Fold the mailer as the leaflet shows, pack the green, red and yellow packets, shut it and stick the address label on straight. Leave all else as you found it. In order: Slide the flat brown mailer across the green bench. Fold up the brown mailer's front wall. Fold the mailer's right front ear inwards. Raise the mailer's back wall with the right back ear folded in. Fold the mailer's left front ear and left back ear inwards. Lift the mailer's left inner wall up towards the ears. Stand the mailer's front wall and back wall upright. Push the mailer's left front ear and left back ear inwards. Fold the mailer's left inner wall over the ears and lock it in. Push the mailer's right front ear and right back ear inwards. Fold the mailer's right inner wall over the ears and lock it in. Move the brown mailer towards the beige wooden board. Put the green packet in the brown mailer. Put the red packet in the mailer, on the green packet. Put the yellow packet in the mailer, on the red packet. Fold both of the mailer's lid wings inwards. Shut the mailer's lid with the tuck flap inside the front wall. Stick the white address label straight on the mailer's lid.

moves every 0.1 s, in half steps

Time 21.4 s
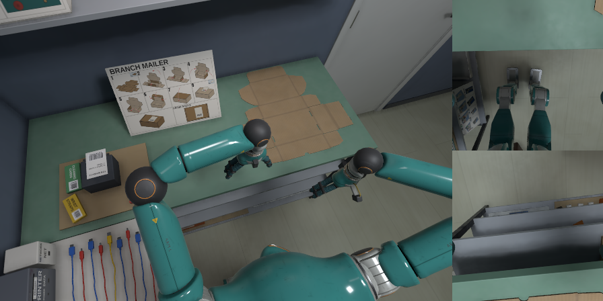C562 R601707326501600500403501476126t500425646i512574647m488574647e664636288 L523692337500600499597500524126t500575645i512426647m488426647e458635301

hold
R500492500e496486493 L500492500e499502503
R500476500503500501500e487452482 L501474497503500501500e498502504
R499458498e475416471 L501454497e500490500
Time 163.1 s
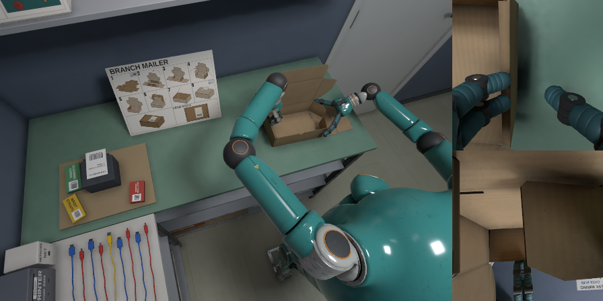C562 R606725414418551475529500404126t500401628i512581643m488584641e699699368 L547715400502600501403502477030t500524645i512477647m488477647e513655333

Ri500521486 Li500492503
Ri500516489
Rt500499499m500504496
R505502509501502497500t500500499
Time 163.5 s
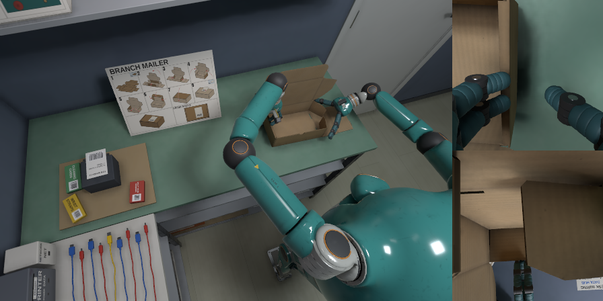C562 R606725414418551475529500404126t500398626i512602629m488602629e699699368 L547715400502600501403502477030t500524645i512477647m488477647e513655333

R533506524503506489500 L499522498m500491502
R560508538506510482500 L500518500
R578498537507508477500 L500518500
R582484528505504478500
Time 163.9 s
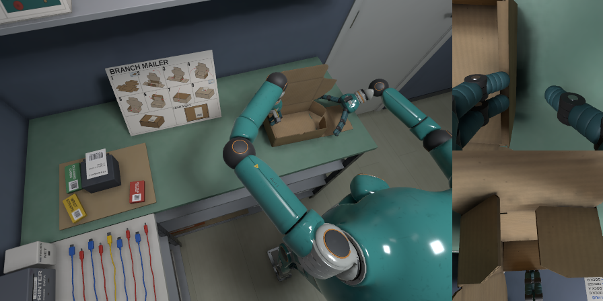C562 R617726420423561481524500403126t500399626i512602629m488601630e705695369 L547715400501600501403501476031t500524645i512476647m488476647e513655333

R584478524504500476500 Lm500493502
R577482519504500479500e534456505
R545490513503500486500
Li500494502m500495501
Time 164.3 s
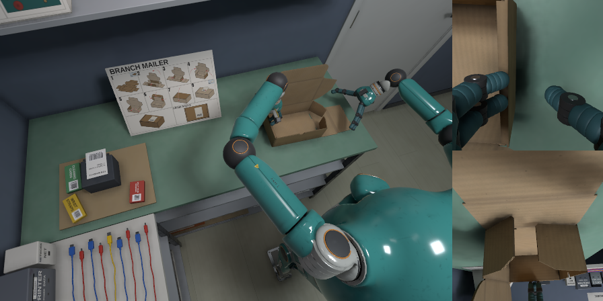C562 R633722424432572484523501403126t500399626i512602629m488601630e712687370 L547714400501600501403501476032t500524645i512476647m488475647e513655333

Lm500496501
hold
Lm500496501
Li500494501m500497501
R499504503
hold
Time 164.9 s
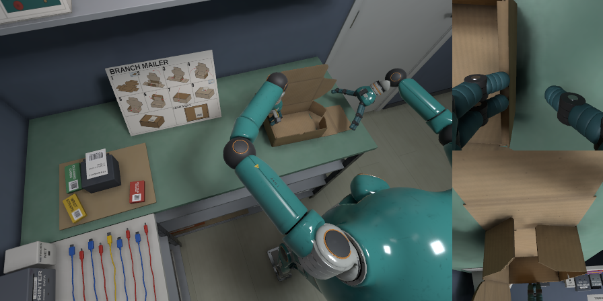C562 R633722424433572484523501403126t500399626i512602629m488601630e711687370 L547715400501600501403501477031t500524645i512476647m488475647e513655333

Lm500497501
Li500494502m500498501
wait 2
R485512498
R463524492 Lm500499501
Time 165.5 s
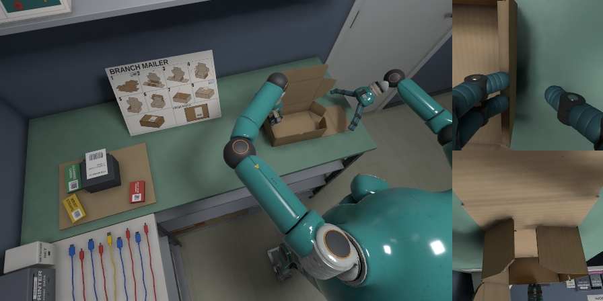C562 R630724423433572484524500403126t500399626i512602629m488601630e711687370 L547715400501600501403501477031t500524645i512477647m488476647e513655333

R449534489
R446534488
R462526490 Lm500500501
R484512496
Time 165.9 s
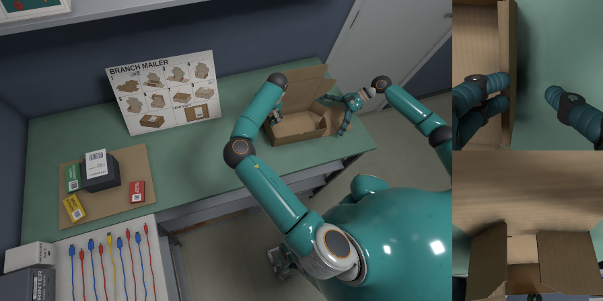C562 R621729421433572484524500403126t500399626i512602629m488601630e706692370 L547715400501600501403501477031t500524645i512477647m488476647e513655333

Li500494502
R499502503
Rt500501501i500499501m500499501 Li500494502m500500501
R499500503t500509508i500490506m500490506
R499496503t500512510i500487508m500487508
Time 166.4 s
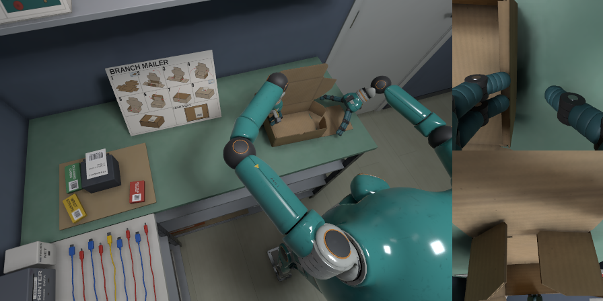C562 R621729421433572484524500403126t500403630i512597633m488595633e705692370 L547715400501600501403501477031t500524645i512477646m488476647e513655333

R501494502499502498500t500511510i500488508m500488508 Lm500501501
R500492500t500511508i500489507m500489507
R501494502501500497500t500511508i500487509m500487508
R499494503t500513508i500487508m500488508
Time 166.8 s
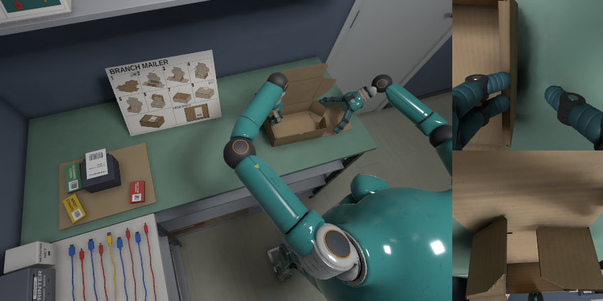C562 R621727421434573485523500403126t500417641i512582642m488581643e706691371 L547715400501600501403501477030t500524645i512477646m488476647e513655333

R499492503501500497500t500511506i500487506m500489505
R499492503501500497500t500510503i500486503m500488503 Li500493502m500501500
R496494500t500508501i500489501m500488501
R489498497499500498500i500488500m500488500
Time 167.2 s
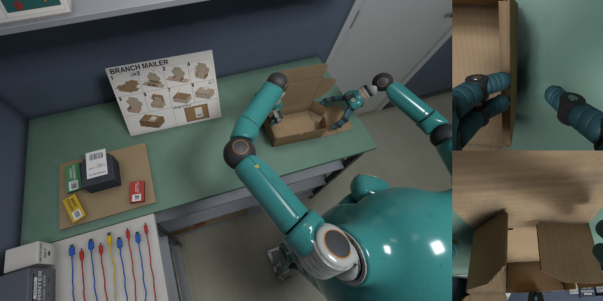C562 R621726421435574485523501403118t500430646i512566647m488565647e706690371 L547715400501600501403501477030t500524645i512478646m488476647e513655333

R485500498t500503500i500488500m500489500
R483502499t500507500i500488500m500489500
R482502497t500510500i500495500m500496500 Li500492502
R482502497t500510500i500496500m500496500
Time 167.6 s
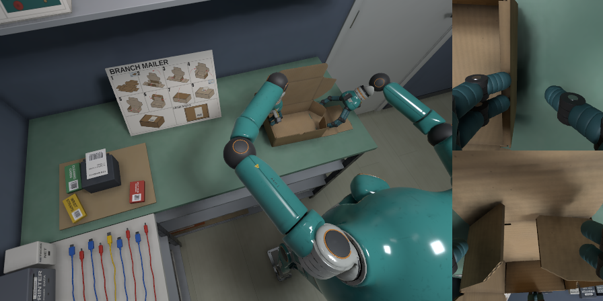C562 R617726420435574485523500403099t500439646i512554647m488555647e704690372 L547715400501600501403501477030t500524645i512478646m488476646e514655333

R466502495499500505500t500509500m500497500
R442502488497500511500t500501500i500495500m500496500 Lm500502501
R436504487497500514500t500509501i500488500m500489500
R444502489497500514500t500508501i500492500m500491500e475512501
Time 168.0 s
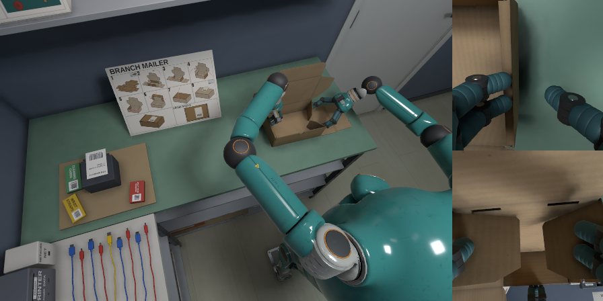C562 R607726418429569484522500403084t500446646i512546647m488547647e699693372 L547715400501600501403501477029t500524645i512478646m488479646e514655333

R449502489497498511500t500512500i500494500m500493500 Li500491503
R454500490499498510500t500510499 Lm500499501
R478502495498500508500t500509499i500497500m500498500 Li500491503
R512502504t500506499 Li500491503m500498501
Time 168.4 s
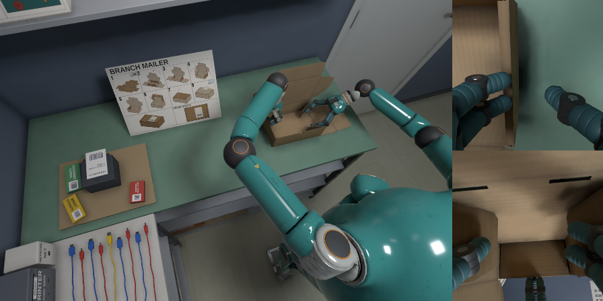C562 R600726416425564482523500403065t500459646i512542647m488541647e695695372 L547715400501600501403501477029t500524645i512477646m488478647e514655333

R534502510t500499500i500501500m500503500 Li500491503
R541502510t500494500i500504500m500506500
R555500514503500489500t500492500i500506500m500507500 Lm500498501
R570496519506500475500t500493500i500506500m500506500
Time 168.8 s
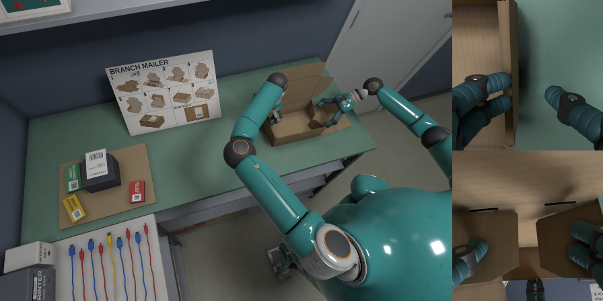C562 R611726418429568484523500403075t500454645i512546647m488546647e700694371 L547715400501600501403501477029t500524645i512477646m488478647e514655333

R559494516506500475500t500495500m500505500
R528498509t500493500i500505500m500506500 Li500491503m500497501
Rt500495500
hold
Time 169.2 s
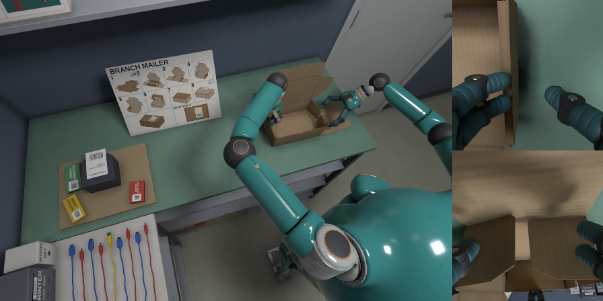C562 R617725420435574485523500403087t500448646i512551647m488552647e704690372 L547715400501600501403501476030t500524645i512477647m488478647e514655333

hold
L499502503500500500500i500490503m500497501
hold
L501502502
